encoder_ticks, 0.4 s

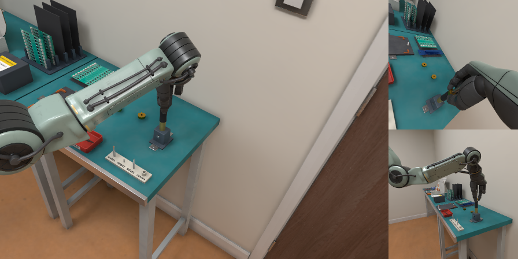R joints 40 27 82 30 -87 -52, 614 -300 151, -1 0 -100, 96 28 -1, 9, tips 19 42 148, 31 71 150, 8 69 149, -14 51 68. Torso joints 717. Camera -31 -483 702, 72 10 -69, 25 -96 13
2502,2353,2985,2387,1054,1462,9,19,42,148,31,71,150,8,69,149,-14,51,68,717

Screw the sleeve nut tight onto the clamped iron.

2437,2269,3119,2164,1158,1871,0,22,62,141,29,61,146,7,62,145,-14,51,68,717
